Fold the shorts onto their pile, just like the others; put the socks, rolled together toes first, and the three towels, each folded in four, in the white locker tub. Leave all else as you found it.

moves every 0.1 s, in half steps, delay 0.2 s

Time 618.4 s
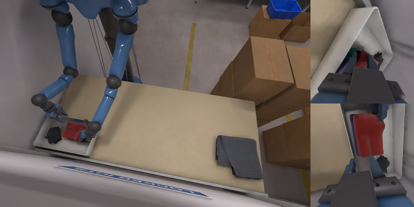C565 R337755341514598484481487403045e343728423 L366780308437574478430433475032e432711391

L500498500500500500496
L500500500500500500496
L500498500500500500496
L500500500500500500496
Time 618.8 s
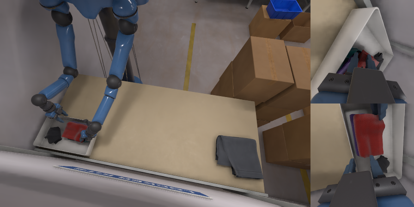C565 R337755341514598484481486403045e343728423 L366780308437574478430433475024e432711391

L500500500500500500496
L500498500500500500496
L501498502500500500496
L500500503500500500496
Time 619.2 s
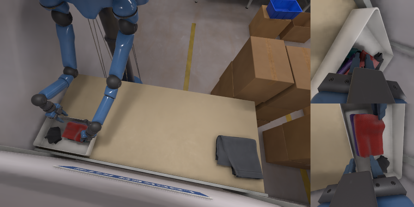C565 R337755341514598484481486403045e343728423 L366780308437574478430433475017e432711390

L498500501500500500496
L500498500500500500497
L500498500500500500497
hold
